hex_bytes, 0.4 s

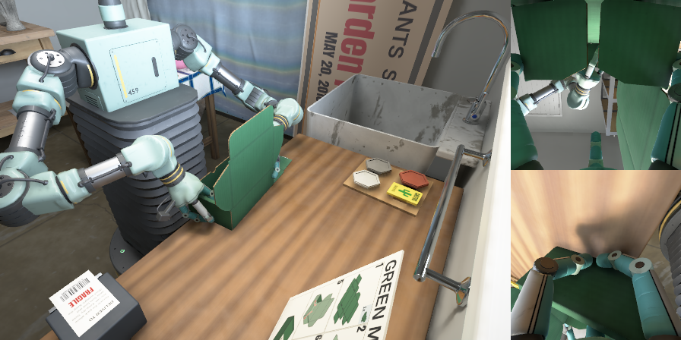R -129 576 557, 45 89 1, -47 22 86, 11, tips 0 -14 144, 10 4 143, -14 7 145. L -17 498 733, -57 26 -78, 76 51 -39, 142, tips 0 93 139, 81 -49 139, -78 -45 142. Base. Camera 1362, 0 60 80, 100 0 0

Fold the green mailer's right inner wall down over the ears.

8087FC7FC81078F7E8FFF800800800800800800800800800800800800800800800000800800800800800800800800800800800800
